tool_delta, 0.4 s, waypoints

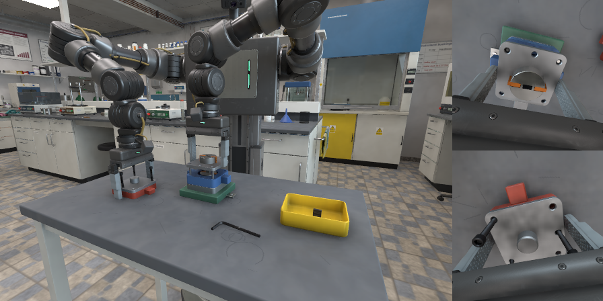R -267 255 626, 0 100 0, -44 0 -90, 110. L -51 171 613, 0 100 0, -90 0 44, 90. Camera 267, 0 23 97, 100 0 0

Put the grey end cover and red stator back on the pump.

R500499499500500500501 L499500503500500500490
